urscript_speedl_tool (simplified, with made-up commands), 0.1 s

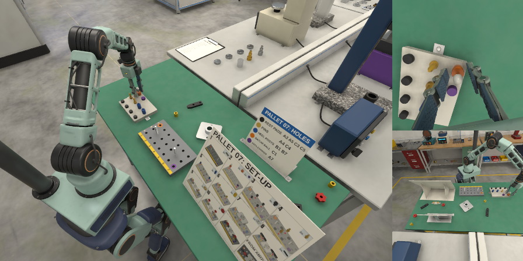R -350 751 924, 0 100 0, 37 0 93, 42. Base. Camera 1655, -1 77 64, 100 2 0

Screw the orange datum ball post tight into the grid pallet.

speedl(in_tool([0.000, 0.000, 0.000, 0.00, 0.00, 0.00]), a=5)
rq_move(251)
set_base([0.000, 0.000, 0.00])
